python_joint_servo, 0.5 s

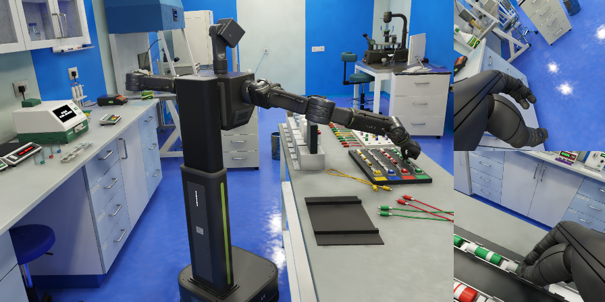R joints 110 106 -127 65 117 -32 4, 343 -731 45, 33 27 -91, 64 -77 0, 0, tips 13 33 105, 14 40 105, 5 36 60, -9 34 53, -18 33 48. L joints 78 126 -87 133 57 -62 66, 280 532 135, 0 0 -100, -67 -74 0, 36, tips 13 -15 105, 20 -64 105, 6 -64 105, -8 -34 55, -18 -33 50. Torso joints 745. Base. Camera -1220 -1184 614, 69 64 -32, 66 -75 -6
right.servo_j([1.923, 1.843, -2.211, 1.130, 2.036, -0.565, 0.064])
right.gripper.move(0.000)
right.move_thumb(0.013, 0.033, 0.105)
right.move_index(0.014, 0.040, 0.105)
right.move_middle(0.005, 0.036, 0.060)
right.move_ring(-0.009, 0.034, 0.053)
right.move_little(-0.018, 0.033, 0.048)
left.servo_j([1.368, 2.198, -1.515, 2.323, 0.988, -1.085, 1.152])
left.gripper.move(0.036)
left.move_thumb(0.013, -0.015, 0.105)
left.move_index(0.020, -0.064, 0.105)
left.move_middle(0.006, -0.064, 0.105)
left.move_ring(-0.008, -0.034, 0.055)
left.move_little(-0.018, -0.033, 0.050)
torso.move(0.745)
base.move(0.000, 0.000, 0.000)

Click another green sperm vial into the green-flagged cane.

right.servo_j([1.991, 1.824, -2.331, 1.080, 2.130, -0.537, -0.019])
right.move_thumb(0.014, 0.044, 0.102)
right.move_index(0.016, 0.032, 0.102)
right.move_middle(0.005, 0.037, 0.056)
right.move_ring(-0.008, 0.035, 0.050)
right.move_little(-0.018, 0.034, 0.046)
left.servo_j([1.368, 2.194, -1.510, 2.329, 0.987, -1.095, 1.158])
